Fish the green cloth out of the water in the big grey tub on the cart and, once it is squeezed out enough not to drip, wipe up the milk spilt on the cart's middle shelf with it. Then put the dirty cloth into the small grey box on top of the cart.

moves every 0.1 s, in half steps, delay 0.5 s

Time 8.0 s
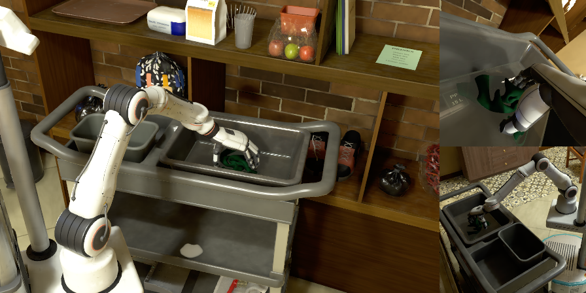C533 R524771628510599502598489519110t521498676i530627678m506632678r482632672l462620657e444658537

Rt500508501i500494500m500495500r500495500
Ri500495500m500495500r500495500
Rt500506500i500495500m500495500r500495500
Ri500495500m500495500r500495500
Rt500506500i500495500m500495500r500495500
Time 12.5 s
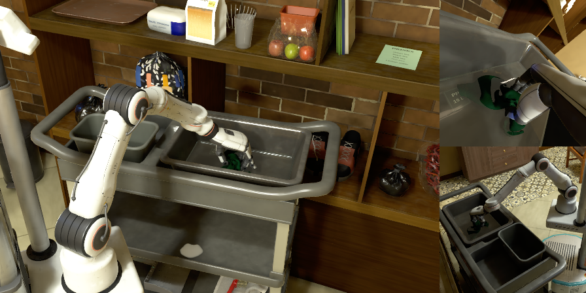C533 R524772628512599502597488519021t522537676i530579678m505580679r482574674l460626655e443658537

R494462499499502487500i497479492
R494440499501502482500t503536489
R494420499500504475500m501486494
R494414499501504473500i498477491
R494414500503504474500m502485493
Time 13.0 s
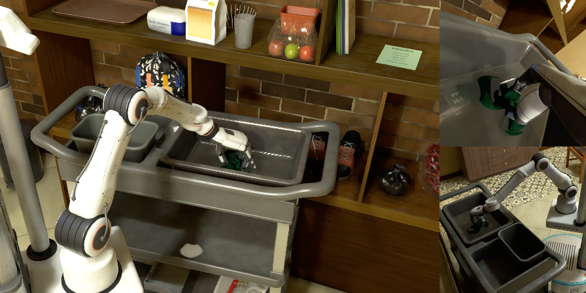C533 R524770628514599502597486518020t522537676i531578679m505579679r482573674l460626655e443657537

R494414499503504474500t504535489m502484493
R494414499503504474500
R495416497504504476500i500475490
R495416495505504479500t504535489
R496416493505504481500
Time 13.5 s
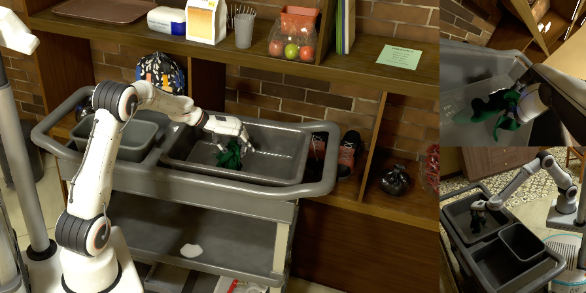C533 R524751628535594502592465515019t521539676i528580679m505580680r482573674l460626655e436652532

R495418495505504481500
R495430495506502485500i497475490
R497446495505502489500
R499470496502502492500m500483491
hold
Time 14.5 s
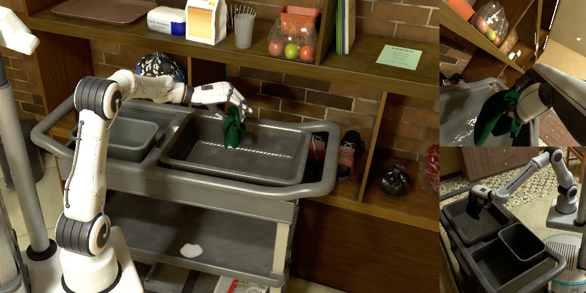C533 R524716627560580506579440508018t520541676i530580680m504580681r482573674l460626655e429646524

hold
hold
hold
hold
hold
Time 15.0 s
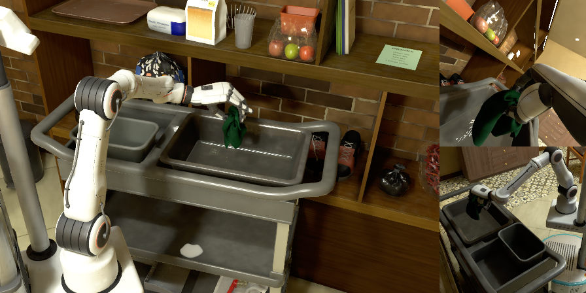C533 R524716627561579506579439507018t520541676i530580680m504580681r482573674l460626655e429646524

hold
hold
hold
hold
hold
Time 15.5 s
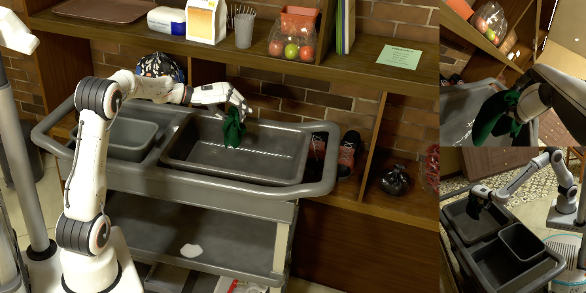C533 R524716627561579506579439507018t520541676i530580680m504580681r482573674l460626655e429646524

hold
hold
hold
hold
hold
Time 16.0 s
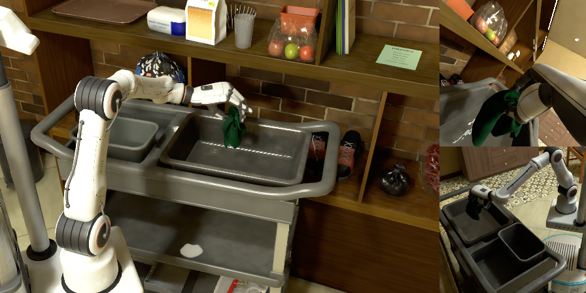C533 R524716627561579506579439507018t520541676i530580680m504580681r482573674l460626655e429646524

R499496498
Re499508498
Re497514495
Re498518493
Re498518493
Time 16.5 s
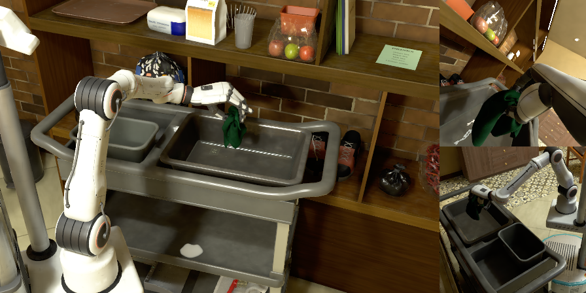C533 R524716627561579506579439507018t520541676i530580680m504580681r482573674l460626655e429646524

Re498520493
R500496498e498522493
Re498526493
R499494498e496530491
Re496532491
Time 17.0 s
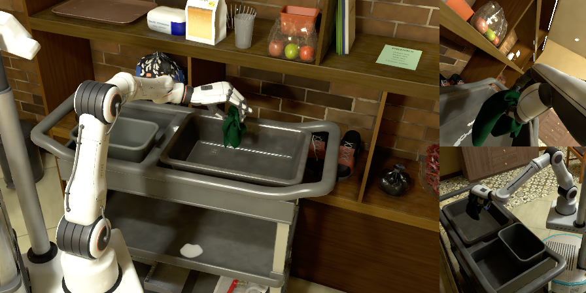C533 R524716627561579506579439507018t520541676i530580680m504580681r482573674l460626655e428650523

Re496534491
Re496536491
Re498538491
Re498538493
Re498538493
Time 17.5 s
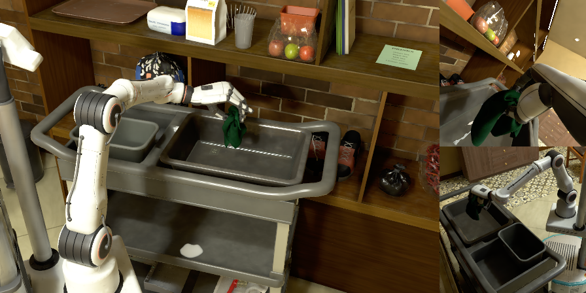C533 R524716627561579506579439507018t520541676i530580680m504580681r482573674l460626655e428657521

Re498538493
Re497538495
Re499540496
Re499540496
Re499542496
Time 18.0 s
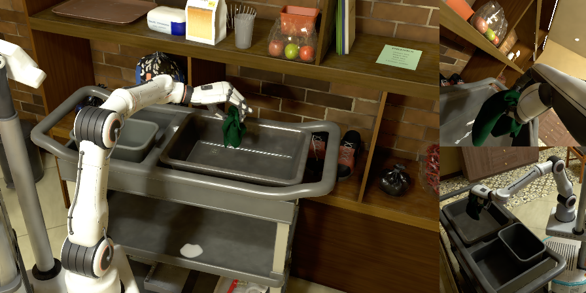C533 R524716627561579506579439507018t520541676i530580680m504580681r482573674l460626655e427667519

Re499542498
Re499540498
Re500542500
Re500542500
Re500542500
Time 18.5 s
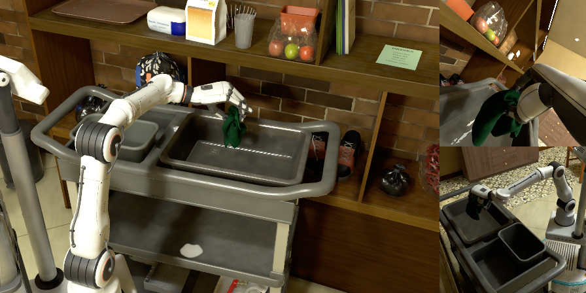C533 R524716627561579506579439507018t520541676i530580680m504580681r482573674l460626655e426678517

Re500542502
Re501542502
R501498496501500496500e501542504
Re501536504
Re501528504
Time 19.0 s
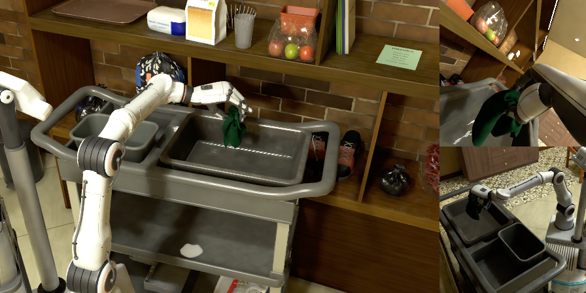C533 R523716627560579506579439507018t520541676i530580680m504580681r482573674l460626655e426689517

Re501524504
hold
Re501516504
R499498498
Re501514504
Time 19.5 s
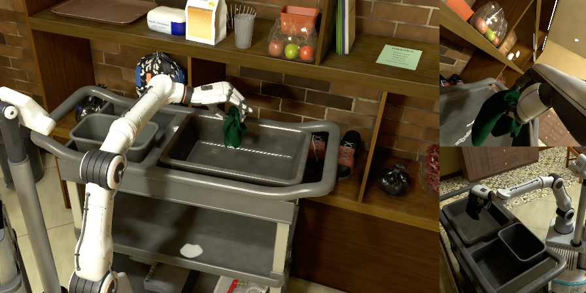C533 R524716627561579506579439507018t520541676i530580680m504580681r482573674l460626655e427699518

hold
hold
hold
hold
hold
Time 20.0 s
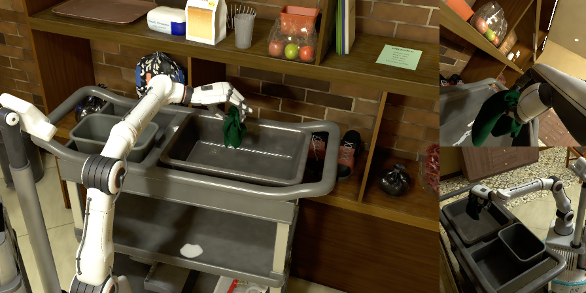C533 R524716627561579506579439507018t520541676i530580680m504580681r482573674l460626655e427703518

hold
hold
hold
hold
hold
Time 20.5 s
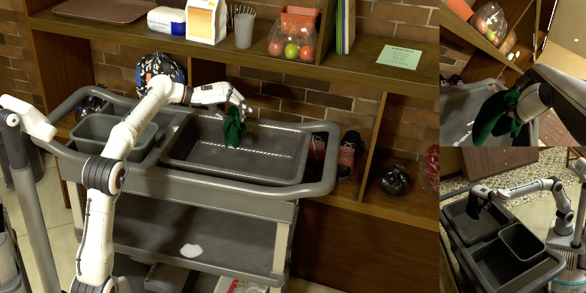C533 R524716627561579506579439507018t520541676i530580680m504580681r482573674l460626655e427703518

hold
hold
hold
hold
hold
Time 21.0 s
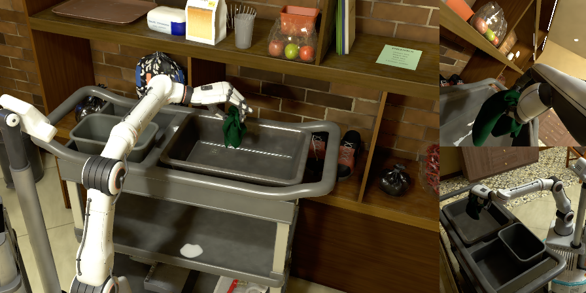C533 R524716627561579506579439507018t520541676i530580680m504580681r482573674l460626655e427703518

hold
hold
hold
hold
hold
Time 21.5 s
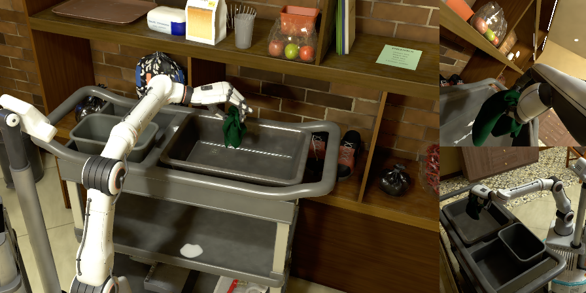C533 R524716627561579506579439507018t520541676i530580680m504580681r482573674l460626655e427703518

hold
hold
hold
hold
hold
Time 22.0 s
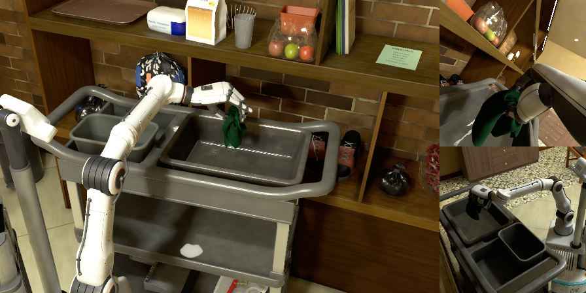C533 R524716627561579506579439507018t520541676i530580680m504580681r482573674l460626655e427703518

hold
hold
hold
hold
hold
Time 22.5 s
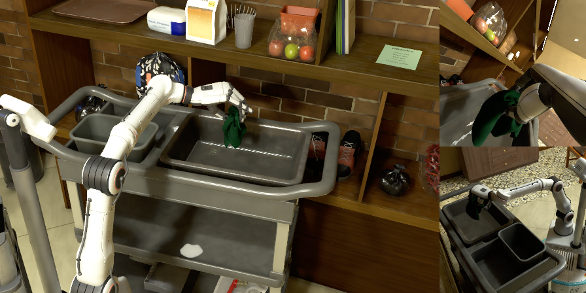C533 R524716627561579506579439507018t520541676i530580680m504580681r482573674l460626655e427703518

hold
hold
hold
hold
hold
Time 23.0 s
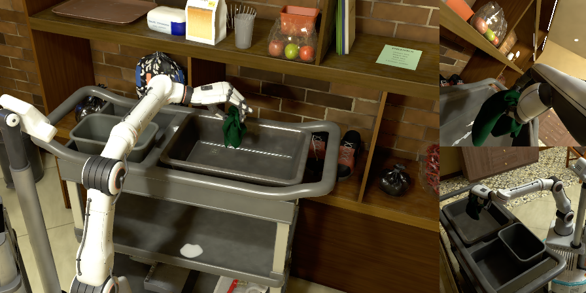C533 R524716627561579506579439507018t520541676i530580680m504580681r482573674l460626655e427703518

hold
hold
hold
hold
hold
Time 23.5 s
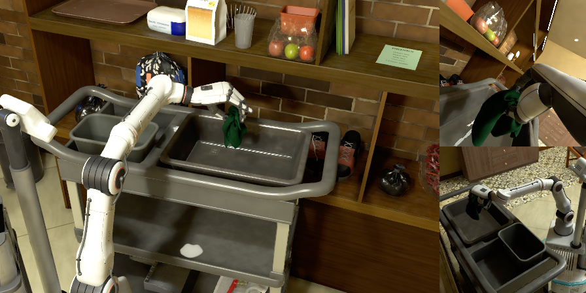C533 R524716627561579506579439507018t520541676i530580680m504580681r482573674l460626655e427703518

hold
hold
hold
hold
hold
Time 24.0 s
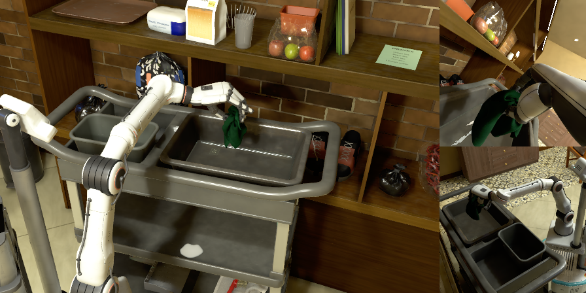C533 R524716627561579506579439507018t520541676i530580680m504580681r482573674l460626655e427703518

hold
hold
hold
hold
hold
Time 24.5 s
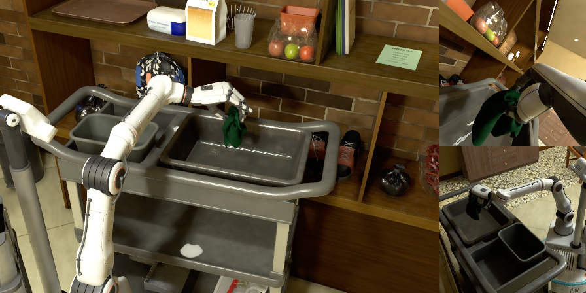C533 R524716627561579506579439507018t520541676i530580680m504580681r482573674l460626655e427703518

hold
hold
hold
hold
hold
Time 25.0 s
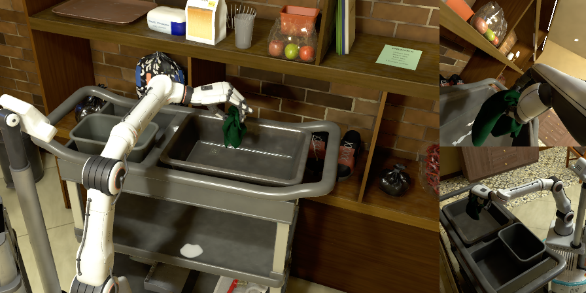C533 R524716627561579506579439507018t520541676i530580680m504580681r482573674l460626655e427703518

hold
hold
hold
hold
hold
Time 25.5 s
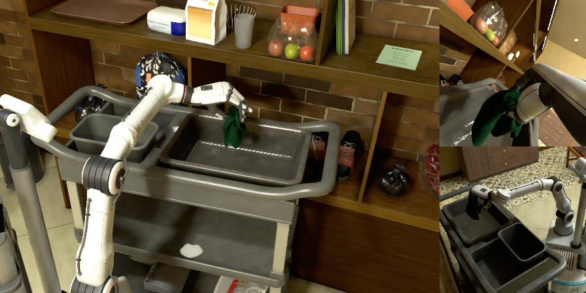C533 R524716627561579506579439507018t520541676i530580680m504580681r482573674l460626655e427703518

hold
hold
hold
hold
hold
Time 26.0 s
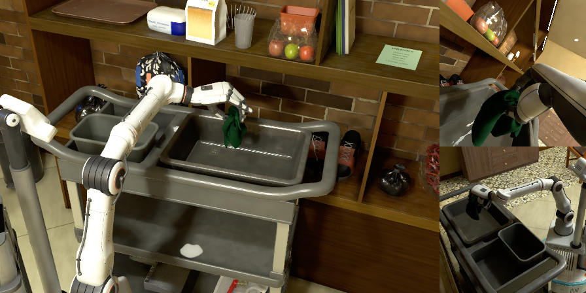C533 R524716627561579506579439507018t520541676i530580680m504580681r482573674l460626655e427703518

hold
hold
hold
hold
hold
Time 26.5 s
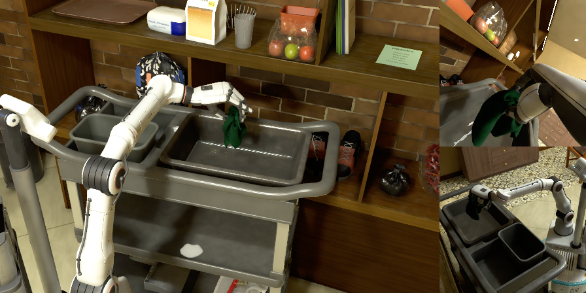C533 R524716627561579506579439507018t520541676i530580680m504580681r482573674l460626655e427703518

hold
hold
hold
hold
hold
